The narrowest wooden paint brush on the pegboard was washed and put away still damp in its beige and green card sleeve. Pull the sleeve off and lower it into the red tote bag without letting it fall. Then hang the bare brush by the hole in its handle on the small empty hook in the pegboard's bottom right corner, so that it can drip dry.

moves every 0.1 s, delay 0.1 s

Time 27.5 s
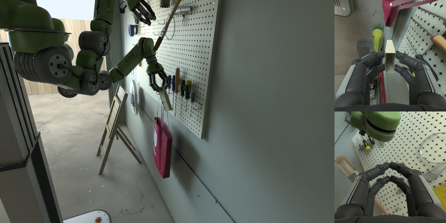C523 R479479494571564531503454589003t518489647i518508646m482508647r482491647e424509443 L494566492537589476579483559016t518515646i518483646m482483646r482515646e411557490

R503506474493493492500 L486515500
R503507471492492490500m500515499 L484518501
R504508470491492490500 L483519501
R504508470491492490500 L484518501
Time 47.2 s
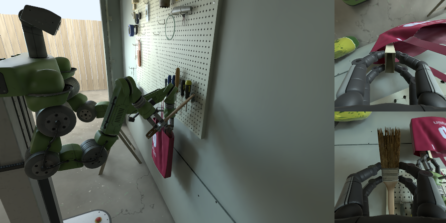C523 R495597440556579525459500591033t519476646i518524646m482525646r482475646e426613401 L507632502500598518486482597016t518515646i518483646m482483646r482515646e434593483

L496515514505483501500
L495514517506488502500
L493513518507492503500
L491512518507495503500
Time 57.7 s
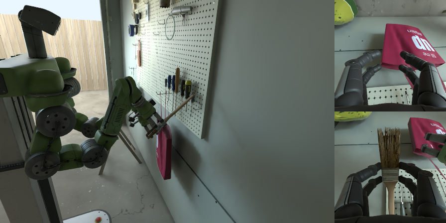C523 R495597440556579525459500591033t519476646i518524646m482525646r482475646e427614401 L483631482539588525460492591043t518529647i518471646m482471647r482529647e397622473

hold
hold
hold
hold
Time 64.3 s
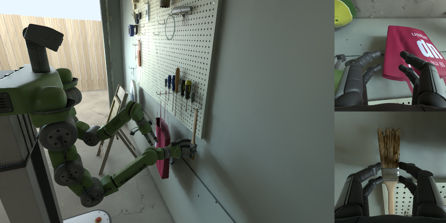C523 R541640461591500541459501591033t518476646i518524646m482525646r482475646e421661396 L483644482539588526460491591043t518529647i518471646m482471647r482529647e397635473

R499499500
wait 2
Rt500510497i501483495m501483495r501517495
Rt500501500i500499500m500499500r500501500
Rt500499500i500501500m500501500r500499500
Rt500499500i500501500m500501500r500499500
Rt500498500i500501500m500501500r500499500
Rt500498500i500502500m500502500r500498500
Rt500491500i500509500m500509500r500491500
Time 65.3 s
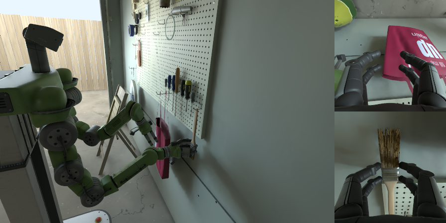C523 R541640461591500541459501591039t519472647i518528647m482528646r482472646e421661396 L483644482539588525460491591043t518529647i518471646m482471647r482529647e397635473

Rt500489500i500512500m500511500r500488500
Ri500509500r500491500
hold
hold
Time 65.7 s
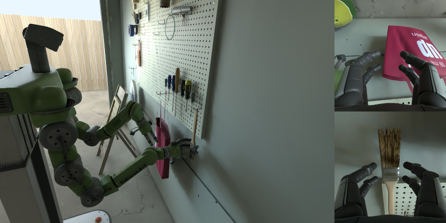C523 R541640461591500541459501591061t519462647i518538647m482539646r482461646e421661396 L483644482539588525460491591043t518529647i518471646m482471647r482529647e397635473

Rt500499500i500501500
R497499499
R494499497
R487499494500500501500
R479499490
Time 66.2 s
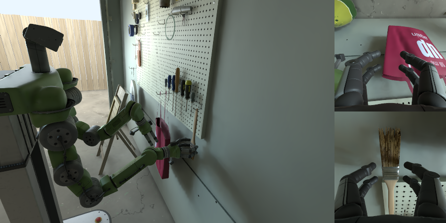C523 R538640460591501541459500591062t519461647i518539647m482539646r482461646e419662395 L483644482539588525460491591043t518529647i518471646m482471647r482529647e397635473

R472498486499500502500
R466499483497500505500
R463498482496500507500
R462498482496500508500
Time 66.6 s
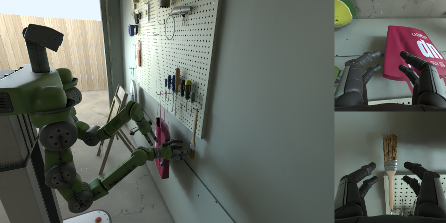C523 R524640454591509541459501591062t519461647i518539647m482539646r482461646e408663388 L483644482539588525460491591043t518529647i518471646m482471647r482529647e397635473

R468498484497500507500
R477499489498500505500
R487500494498500503500
hold
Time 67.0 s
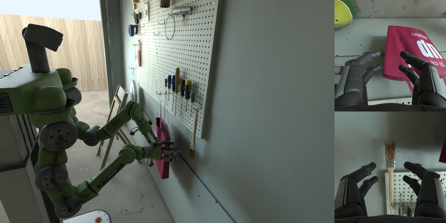C523 R514640449590517540459500591062t519461647i518539647m482539646r482461646e401662383 L483644482539588526460491591043t518529647i518471646m482471647r482529647e397635473

hold
hold
hold
hold
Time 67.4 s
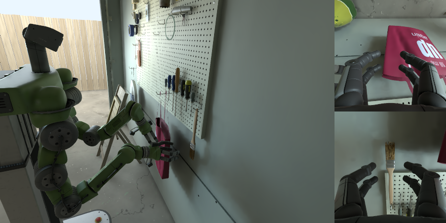C523 R514640449590518540459501591062t519461647i518539647m482539646r482461646e401662383 L483644482539588525460491591043t518529647i518471646m482471647r482529647e397635473

hold
hold
hold
hold
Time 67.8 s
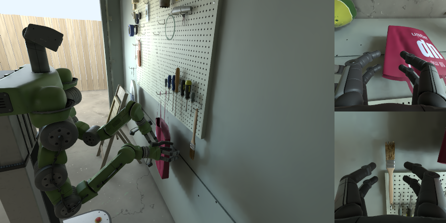C523 R514640449590518540459501591062t519461647i518539647m482539646r482461646e401662383 L483644482539588525460491591043t518529647i518471646m482471647r482529647e397635473

hold
hold
hold
hold
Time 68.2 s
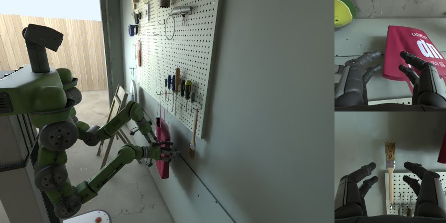C523 R514640449590518540459501591062t519461647i518539647m482539646r482461646e401662383 L483644482539588525460491591043t518529647i518471646m482471647r482529647e397635473

done
